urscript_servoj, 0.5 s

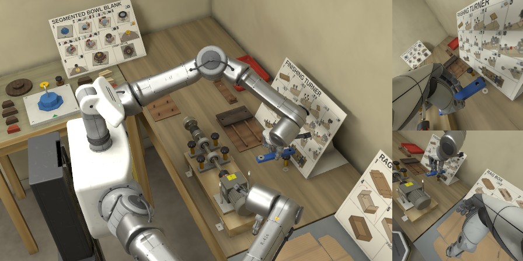R joints 55 91 -45 119 -80 62 -159, 477 -264 247, -22 12 -97, 89 43 -14, 89, tips 10 -2 134, 25 104 136, 6 104 135, -12 104 131. L joints 106 26 -112 69 -80 95 -35, 644 89 150, 1 2 -100, -1 -100 -2, 19, tips 15 -32 134, 25 -67 135, 6 -66 135, -11 -47 61. Torso joints 711. Base. Camera 127 -1173 1492, 14 73 -66, 96 -26 -9
servoj([0.9579, 1.5810, -0.7889, 2.0711, -1.3888, 1.0763, -2.7689]) # right
rq_move(36) # right
set_thumb([0.010, -0.002, 0.134]) # right
set_index([0.025, 0.104, 0.136]) # right
set_middle([0.006, 0.104, 0.135]) # right
set_ring([-0.012, 0.104, 0.131]) # right
servoj([1.8515, 0.4452, -1.9580, 1.1959, -1.3976, 1.6624, -0.6037]) # left
rq_move(209) # left
set_thumb([0.015, -0.032, 0.134]) # left
set_index([0.025, -0.067, 0.135]) # left
set_middle([0.006, -0.066, 0.135]) # left
set_ring([-0.011, -0.047, 0.061]) # left
set_torso([0.711])
set_base([0.000, 0.000, 0.0000])

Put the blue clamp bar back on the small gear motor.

set_middle([0.006, 0.105, 0.135]) # right
set_ring([-0.012, 0.105, 0.131]) # right
servoj([1.9690, 0.4927, -1.9088, 1.3272, -1.3037, 1.7558, -0.5135]) # left
rq_move(244) # left
set_thumb([0.014, -0.051, 0.128]) # left
set_index([0.024, -0.058, 0.132]) # left
set_middle([0.006, -0.058, 0.131]) # left
